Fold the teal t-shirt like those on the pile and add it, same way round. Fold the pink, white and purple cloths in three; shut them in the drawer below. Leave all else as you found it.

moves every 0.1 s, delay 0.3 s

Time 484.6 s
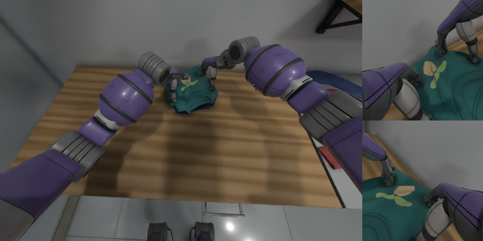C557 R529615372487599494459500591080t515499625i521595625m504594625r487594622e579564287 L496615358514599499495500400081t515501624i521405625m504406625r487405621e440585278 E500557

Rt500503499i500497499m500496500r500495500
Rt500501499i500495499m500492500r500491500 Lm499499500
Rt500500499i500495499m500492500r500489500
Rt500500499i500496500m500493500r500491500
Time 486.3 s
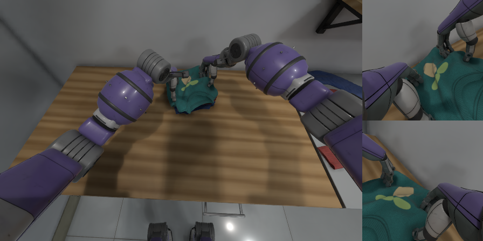C557 R529613372487599494459500591045t516516624i521576625m504576625r488571622e580563287 L496613358514599499495500400080t515501624i521405625m504405625r487405621e440585278 E500557

R503482497t500486500i500515500m500515500r500518500 L497482497
R504481496t500487500i500513500m500514500r500514500 L496481495
R505480494t500500501i500499500m501500500r500503499 L494481494t500505500i500496500m500496500r500495500e492494504
R507482492500501499500t500499500i500501500m500501500r500503499 L493482493500499502500t500506500i500494500m500494500r500494500
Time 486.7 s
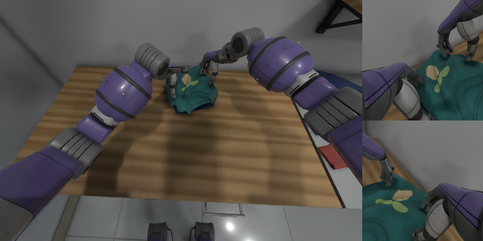C557 R529608372487599494459500591053t515513624i521581625m504581625r488579622e581562287 L495608358514599499495500400080t515500624i521405625m504405625r487405621e440583279 E500557

R508485488501502498500t500496500i500504500m500504500r500505500 L492484491500499503500t500504500i500497500m500497500r500497500
R509487484501503497500t500489500i500512500m500511500r500512500 L491486488500499503500t500503500i500498500m500497500r500497500
R510488480501503497500t500497500i500502500m500503500r500503500 L489487485500498503500t500503500i500498500m500497500r500497500
R511488476501502497500t500496500i500503500m500504500r500505500 L488487482500498503500
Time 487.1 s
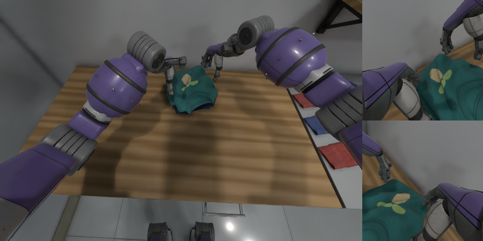C557 R531600369488599495460500591069t515505625i521589625m504589625r488589622e586559286 L493601355513599499495500400088t515505624i521401625m504402625r487401621e437581281 E500557

R513488472500502497500t500495500i500504500m500505500r500505500 L486487480500499503500i500498500r500498500
R514489469500502498500t500494499i500506499r500506500e526493482 L485489477499499503500
R515490467500502498500 L484491476499499503500t500502500i500499500m500498500r500498500
R516491466501502498500t500498500i500502500m500502500r500502500 L484491476499499502500
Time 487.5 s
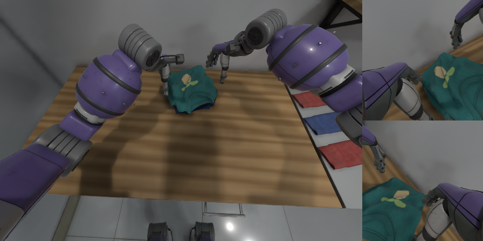C557 R536594362492600497463500593084t515497625i521596626m504597626r488597622e593558281 L488595349509600500498500400095t515508624i521398625m504398625r487398622e433581280 E500557

R516493465501502497500t500497500i500503500m500503500r500502500 L483491475500499502500i500499500
R516494464500502498500 L483493474500499503500
R515495465500502498500i500501500r500502500 L484495475499499503500t501501500i500498499m500498500r500499500
R515496466500502498500 L484496476499499502500
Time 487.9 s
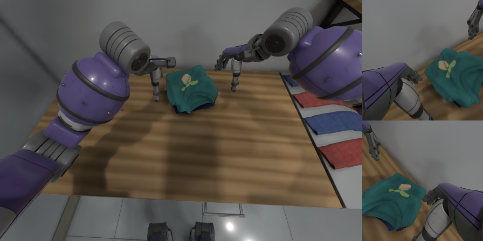C557 R542590348495600499466500594096t515491624i521603625m504602626r487603622e604556273 L482590340506600500499500400096t515510623i521397625m504396625r487396622e427582276 E500557

R514497468t500499500m500502500r500502500 L485496478499499502500t500502500r500498500
R513497471499501499500i500501500r500501500 L486497480500499502500i500499500
R510499477499501499500 L489498484e489498492
R505499488500501499500 L494499491e493498496
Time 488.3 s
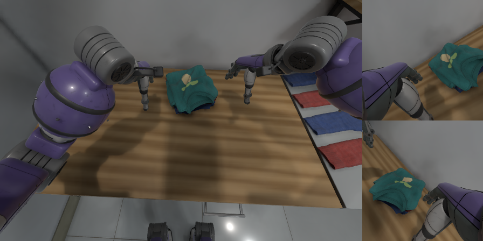C557 R548588333498600500469499595096t515489623i521605625m504605626r487606622e613552262 L474588329502600500501500400096t515511624i521395624m504395625r487395622e421583272 E500557

R501500497 Le498498500
hold
hold
hold
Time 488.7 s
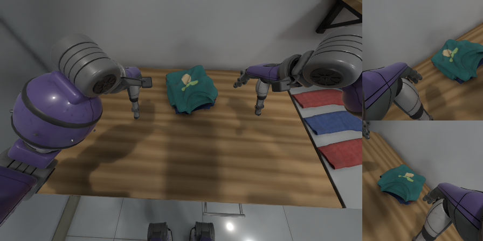C557 R552587324500600500471500596096t515488623i521604625m504607626r487607622e619549254 L470587323501600501502501400096t515512623i521394624m504394625r487393622e417583268 E500557

hold
R500500500
hold
hold
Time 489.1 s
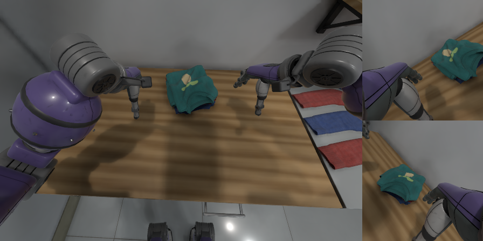C557 R552587324500600500471500596096t515488623i521604625m504607626r487607622e619549254 L470587323501600500502500400096t515512623i521394624m504394625r487393622e417583268 E500557

hold
hold
hold
hold
